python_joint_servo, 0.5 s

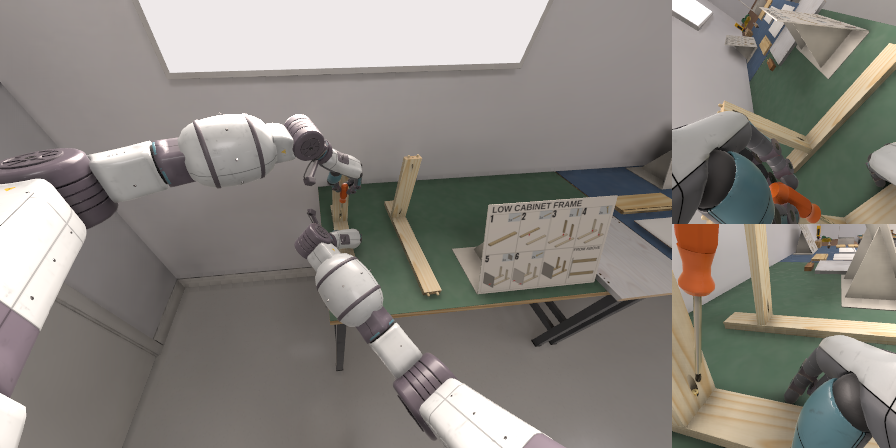R joints 33 0 -39 85 -33 -95 124, 723 -6 825, 53 9 -84, 15 -99 -1, 47, tips 21 11 153, 22 104 155, 9 54 93. L joints 89 36 -87 95 -108 46 158, 761 4 1053, 38 9 -92, -22 98 1, 10, tips 22 -44 152, 35 -78 155, 8 -71 154. Torso joints 556. Base. Head 2 46. Camera 126 3 1538, 69 3 -72, 4 -100 0
right.servo_j([0.569, -0.004, -0.675, 1.480, -0.575, -1.659, 2.172])
right.gripper.move(0.047)
right.move_thumb(0.021, 0.011, 0.153)
right.move_index(0.022, 0.104, 0.155)
right.move_middle(0.009, 0.054, 0.093)
left.servo_j([1.556, 0.625, -1.526, 1.663, -1.882, 0.798, 2.757])
left.gripper.move(0.010)
left.move_thumb(0.022, -0.044, 0.152)
left.move_index(0.035, -0.078, 0.155)
left.move_middle(0.008, -0.071, 0.154)
torso.move(0.556)
base.move(0.000, 0.000, 0.000)
head.move(0.036, 0.802)

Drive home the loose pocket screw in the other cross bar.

right.servo_j([0.566, -0.006, -0.675, 1.468, -0.577, -1.646, 2.180])
right.gripper.move(0.043)
right.move_thumb(0.021, 0.015, 0.153)
right.move_index(0.022, 0.099, 0.155)
right.move_middle(0.008, 0.054, 0.093)
left.servo_j([1.544, 0.621, -1.524, 1.645, -1.893, 0.780, 2.755])
left.gripper.move(0.000)
left.move_thumb(0.024, -0.067, 0.143)
left.move_index(0.030, -0.057, 0.146)
left.move_middle(0.008, -0.061, 0.149)
